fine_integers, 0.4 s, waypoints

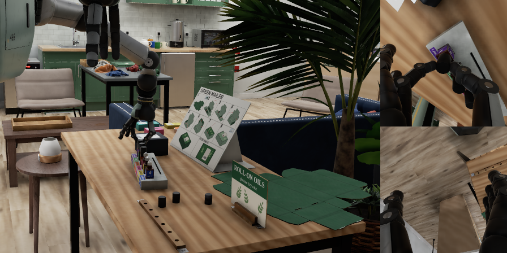R 366 -303 499, 0 0 -100, 0 100 0, 126, tips 0 -75 145, 23 74 147, 0 74 147, -23 74 147. L 396 617 100, -10 5 -99, 88 -47 -11, 17, tips 0 17 144, 23 -77 145, 0 -17 146, -23 -78 145. Base. Camera 487 -1164 566, 5 97 -22, 100 -5 3
36556,-30251,49872,-7,-31394,27,12610,0,-7535,14507,2303,7367,14672,0,7367,14673,-2303,7366,14673,39639,61705,10003,-26140,-15616,829,1677,0,1736,14407,2303,-7746,14510,0,-1712,14570,-2303,-7779,14529,0,0,0

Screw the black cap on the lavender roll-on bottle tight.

36556,-30249,49876,-8,-31396,6,12610,0,-7528,14510,2303,7360,14675,0,7360,14675,-2303,7360,14675,39625,61719,9983,-27365,-13272,725,212,0,-411,13438,2303,-7754,14504,0,1456,12847,-2303,-7769,14537,9,12,2
